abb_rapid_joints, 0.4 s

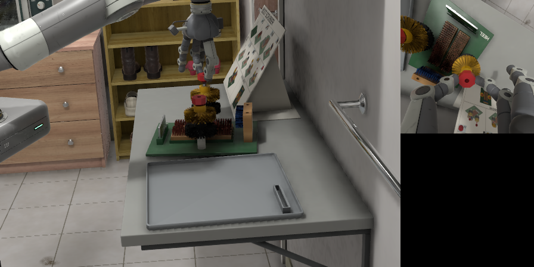R joints -25 64 74 68 -92 103 -80, 409 578 179, -1 1 -100, -72 69 2, 32, tips 0 -29 175, 30 94 176, 0 26 177, -30 97 176. Torso joints 721. Camera 1122 -1168 690, -36 86 -35, 93 37 -5
MoveAbsJ [-24.5,64.5,74.1,68.3,-91.7,102.9,-80.3], vmax, fine, tool0;
g_MoveTo 31.6;
Set_thumb [0.0,-29.2,175.3];
Set_index [30.3,94.4,176.2];
Set_middle [0.0,25.7,177.4];
Set_ring [-30.3,96.7,175.9];
Set_torso [720.8];

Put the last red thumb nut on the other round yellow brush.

MoveAbsJ [-24.2,64.9,74.1,69.3,-91.9,101.6,-79.1], vmax, fine, tool0;
g_MoveTo 17.0;
Set_thumb [0.0,-16.7,171.6];
Set_index [30.3,94.3,176.2];
Set_middle [0.0,6.5,170.8];
Set_ring [-30.3,97.3,175.6];
